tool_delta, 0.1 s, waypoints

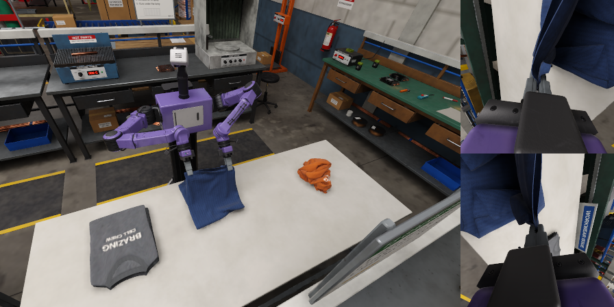R -153 864 786, 26 79 -55, 34 -61 -72, 4. L 58 876 846, 26 79 -55, -34 61 71, 8. Base. Camera 1909, 5 67 74, 100 -7 0

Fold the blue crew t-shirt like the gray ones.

R504457505500500500496 L496543504500500500499 B500500500
